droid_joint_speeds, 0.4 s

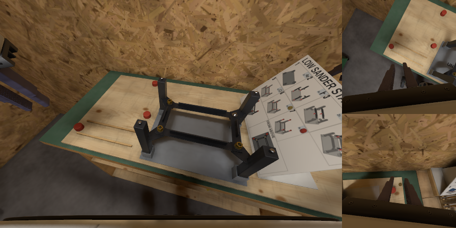R joints 119 71 -118 66 -98 60 23, 584 -661 220, 50 -31 -81, -45 -89 6, 34. L joints 131 75 -98 125 -76 105 71, 366 338 285, 24 8 -97, 36 -93 1, 27. Torso joints 354. Base. Head 0 50. Camera 147 0 503, 64 0 -77, 0 -100 0

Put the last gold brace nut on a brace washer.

[-0.67, -0.13, -0.06, -0.36, -0.03, -0.74, 0.45, 0.73, 0.00, 0.00, 0.00, 0.00, 0.00, 0.00, 0.00, 0.79, 0.000, 0.000, 0.000, 0.000, 0.00, 0.00]
